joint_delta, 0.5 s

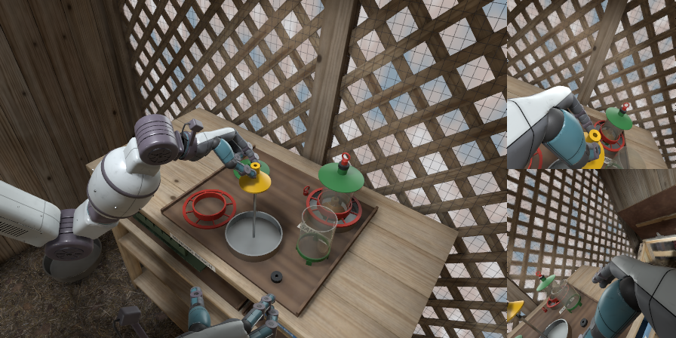R joints 61 58 -74 131 3 -47 141, 604 -46 225, 33 82 -47, 93 -38 0, 119, tips 21 -14 152, 30 130 154, 6 130 155. L joints 31 13 -5 125 -7 -90 84, 715 258 288, 68 -35 -65, -45 -89 1, 7, tips 21 -39 152, 24 -76 154, 9 -56 79. Torso joints 553. Base. Camera 554 -372 823, 19 74 -64, 97 -24 2

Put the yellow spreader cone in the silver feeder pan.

Rt500500500i500500500m500500500 L495497500496501499500493t502485496i502515495m500500500 B500500500
